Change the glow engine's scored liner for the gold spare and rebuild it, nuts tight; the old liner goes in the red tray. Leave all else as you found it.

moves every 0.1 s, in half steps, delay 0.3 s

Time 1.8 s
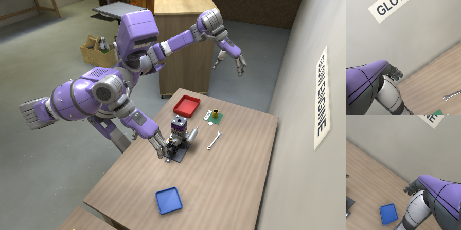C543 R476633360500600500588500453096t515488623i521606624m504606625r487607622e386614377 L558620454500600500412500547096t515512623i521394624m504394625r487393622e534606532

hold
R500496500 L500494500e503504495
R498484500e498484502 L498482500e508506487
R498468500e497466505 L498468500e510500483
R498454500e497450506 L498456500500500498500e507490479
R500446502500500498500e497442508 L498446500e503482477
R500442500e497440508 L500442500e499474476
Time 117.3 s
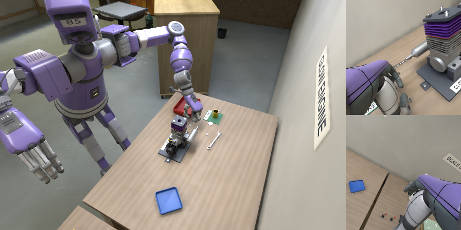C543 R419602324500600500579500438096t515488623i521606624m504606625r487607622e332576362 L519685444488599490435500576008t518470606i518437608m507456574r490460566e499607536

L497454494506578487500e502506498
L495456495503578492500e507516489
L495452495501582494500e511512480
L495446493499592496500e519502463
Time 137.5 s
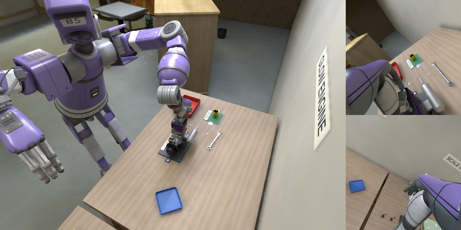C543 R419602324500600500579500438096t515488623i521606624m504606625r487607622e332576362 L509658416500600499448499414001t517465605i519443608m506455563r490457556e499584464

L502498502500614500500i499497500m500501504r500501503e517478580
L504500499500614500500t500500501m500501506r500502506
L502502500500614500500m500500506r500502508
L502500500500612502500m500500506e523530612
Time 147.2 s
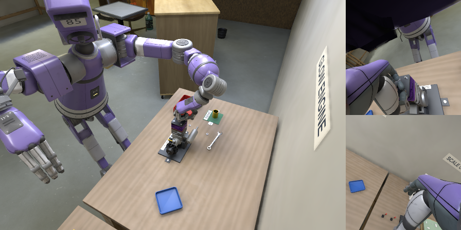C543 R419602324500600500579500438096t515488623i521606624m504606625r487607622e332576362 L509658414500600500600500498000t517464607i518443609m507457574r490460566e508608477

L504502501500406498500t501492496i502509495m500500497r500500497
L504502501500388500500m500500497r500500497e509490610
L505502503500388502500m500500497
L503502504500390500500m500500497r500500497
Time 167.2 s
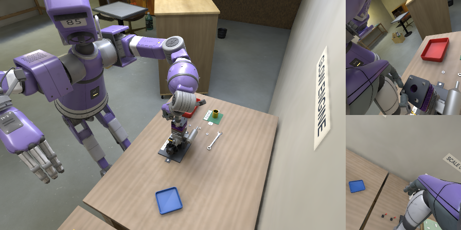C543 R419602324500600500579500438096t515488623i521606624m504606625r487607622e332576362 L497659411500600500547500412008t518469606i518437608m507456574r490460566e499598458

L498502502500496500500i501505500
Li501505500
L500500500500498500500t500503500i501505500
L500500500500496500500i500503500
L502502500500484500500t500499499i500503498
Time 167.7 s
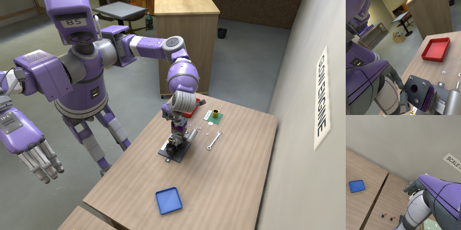C543 R419602324500600500579500438096t515488623i521606624m504606625r487607622e332576362 L496659412500600500548500412001t518465606i519442608m507456574r490460566e499598458

L502502498500468500500t500496498i500503497m500500498r500500498
L501502496500434500500t500495498i501504497m500500497r500500497e511500525
L503500495500402500500t500496498i501505497m500500497
L503500495500386500500t500496499i501506497m500500497r500500497
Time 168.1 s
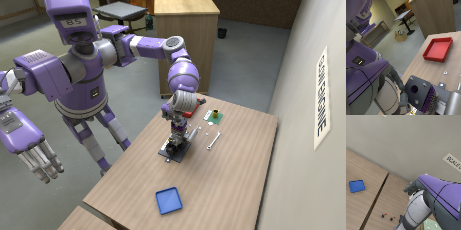C543 R419602324500600500579500438096t515488623i521606624m504606625r487607622e332576362 L496659412500600500555500417001t518466606i519445608m507456574r490460566e500599459

L504500497498380500500t500496499i501507497m500500497r500500497e534498590
L506500497498380500500t501495498i502508496m500500497
L506500499500378500500i502509495m500500497r500499498e523482608
L506502499500380500500t501494498m500500497r500499498
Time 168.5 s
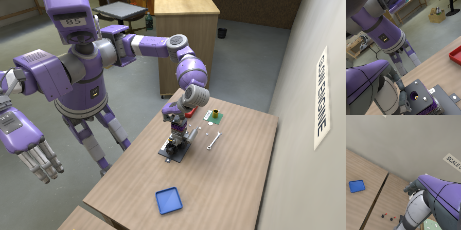C543 R419602324500600500579500438096t515488623i521606624m504606625r487607622e332576362 L497659411501600500596499471000t518465605i519444608m507456570r490460562e506599472

L506502501498384500500t500493497i501510494r500499498e504468602
L506502503498384500500m500499498r500499498
L505502503498392502500m500499498r500499498e484440563
L504502501498414502500
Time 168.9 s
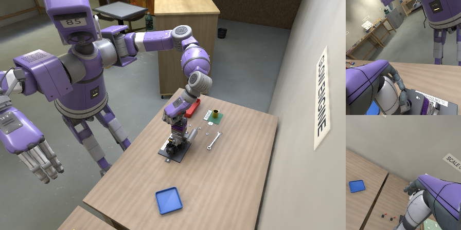C543 R419602324500600500579500438096t515488623i521606624m504606625r487607622e332576362 L497659411501600501584498554000t518465605i519444608m507456566r490459559e509594493

L502502502498440500500m500500499r499499498
L502502502500456500500
L502502502500460500500e468426476
L502502502500458500500e465426468
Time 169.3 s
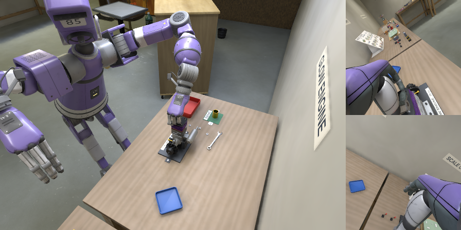C543 R419602324500600500579500438096t515488623i521606624m504606625r487607622e332576362 L498659411500600500526500597000t518465605i518444608m507455564r490458556e505582501

L503502504500458500500e475452479
L501502504500458500500e489482493
L501504504502458500500e505508505
L501502504500456500500e516530514
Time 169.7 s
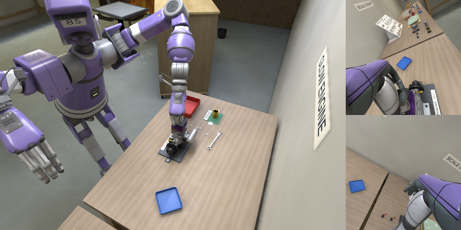C543 R419602324500600500579500438096t515488623i521606624m504606625r487607622e332576362 L498659411500600500500500600000t518465605i519444608m507455563r489457556e499569497

L501502504500454500500e523544517
L500502502500454500500e523548509
L500504502500438500500e527560494
L501504504500408502500e523554463
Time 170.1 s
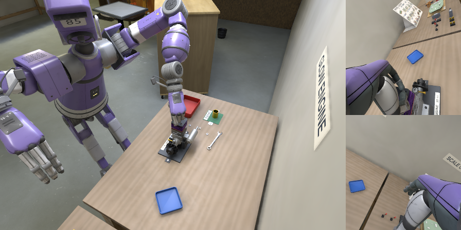C543 R419602324500600500579500438096t515488623i521606624m504606625r487607622e332576362 L498659411500600500470500595000t518465606i518444608m507455563r489457556e501573499

L501502504500386502500
L499502504502380500500
L499502504502378500500e478496384
L496504503502378500500
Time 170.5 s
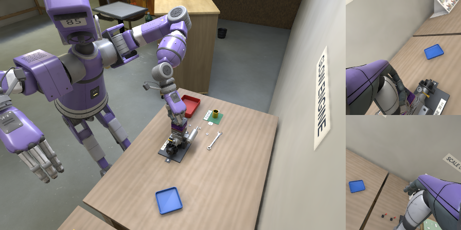C543 R419602324500600500579500438096t515488623i521606624m504606625r487607622e332576362 L498659412499600500419499558000t518465606i519444608m507455563r489457556e505582492

L496504503502380500500e468502399
L496504501502380500500
L496504501502380500500e470510425
L498504500502380502500e472508439
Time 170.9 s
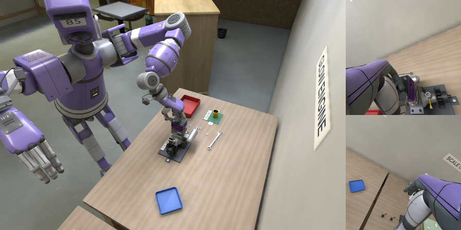C543 R419602324500600500579500438096t515488623i521606624m504606625r487607622e332576362 L498659412499600499401499486000t518465606i519445608m507455563r489457556e500582470

L498504498502412502500
L500504498502458502500
L500504500
hold
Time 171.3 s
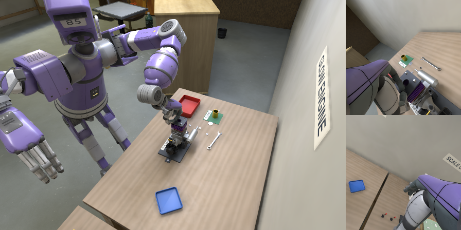C543 R419602324500600500579500438096t515488623i521606624m504606625r487607622e332576362 L497659412500600499444500417000t517465606i519445608m507455563r489457556e495583458

L500504500500500502500t502492497m500500499
Lt501496498i501505497
L500504498t500501500i500500501m500500501
L500502498500508502500i500499500m500500501
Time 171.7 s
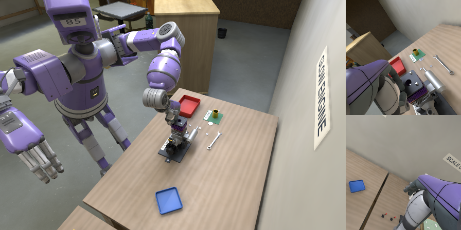C543 R419602324500600500579500438096t515488623i521606624m504606625r487607622e332576362 L497659412501600499453500412000t517465606i519445608m507455563r489457556e495584457

L500502498500520502500t500502500i500498500
L498498500500548502500t500503500i500497499e502484514
L498496502500582502500i500497500
L500496502500606500500t500500501i499497500r500500501e513468551
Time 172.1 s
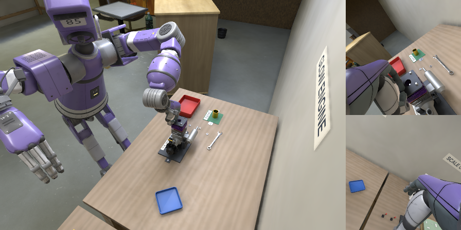C543 R419602324500600500579500438096t515488623i521606624m504606625r487607622e332576362 L497659412500600499447500415002t517466606i519443608m507455564r489457556e495584458

L502498502500614500500i499497500m500501505r500502505
L502500502500614500500m500500506r501503506e522482576
L502500500500614500500m500500506r501502507
L502498500500612500500m499500506r500501505e526498599
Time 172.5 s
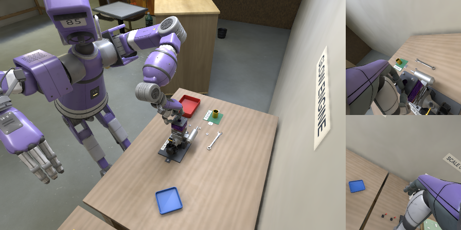C543 R419602324500600500579500438096t515488623i521606624m504606625r487607622e332576362 L497658412500600500409500459005t517468606i518440608m507455564r489457556e498578467

L502500500500614500500t501500500r500500504e529520611
L504500499500614502500
L504500499500610502500
L504500497498602500500m500500501
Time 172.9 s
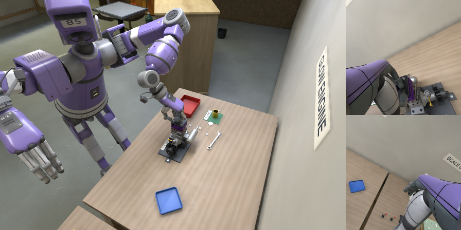C543 R419602324500600500579500438096t515488623i521606624m504606625r487607622e332576362 L497658412500600501408500540005t517467606i518438608m506456572r490460564e503578488

L504500497498584500500
L504500497498572502500
L504500497500566502500e504518516
L504500497500568500500e512546515
